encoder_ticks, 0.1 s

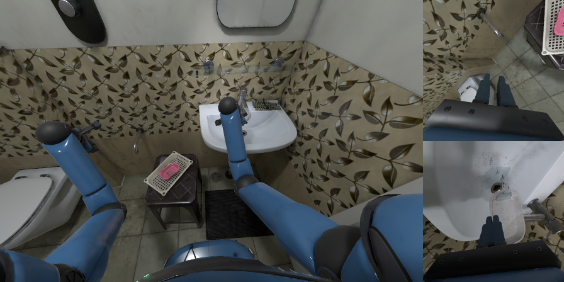R joints -11 38 99 -36 -110 64, 661 -230 899, 42 -48 -77, 90 34 27, 2. L joints 30 33 112 3 -114 97, 568 484 894, 47 22 -85, -69 -51 -51, 19. Torso joints 464. Head -6 48. Camera 109 -8 1389, 67 -7 -74, -11 -99 0
1925,2479,3174,1638,797,2780,2,2387,2427,3322,2077,752,3152,19,464,1979,2594

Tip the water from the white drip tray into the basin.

1881,2479,3141,1526,824,2756,0,2387,2427,3322,2077,752,3152,19,464,1979,2594
